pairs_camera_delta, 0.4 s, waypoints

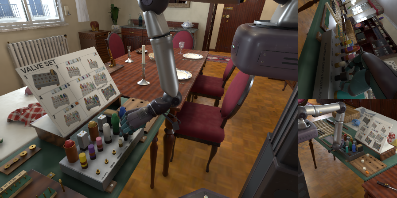R -93 141 685, -56 61 56, -67 6 -74, 19, tips 15 23 124, 15 70 126, 6 44 74, -10 40 66, -22 39 59. Base. Camera 558, 2 -87 -49

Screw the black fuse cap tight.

position x=-1 y=+1 z=+0 rotation rx=+0.0 ry=+1.6 rz=+0.8 grip=-8 thumb thumb_x=+0 thumb_y=+4 thumb_z=+0 index index_x=+0 index_y=-10 index_z=-1 middle middle_x=+0 middle_y=+0 middle_z=+0 ring ring_x=+0 ring_y=+0 ring_z=-1 little little_x=+0 little_y=+0 little_z=+0 | base forward=+0 left=+0 turn_left=+0.0
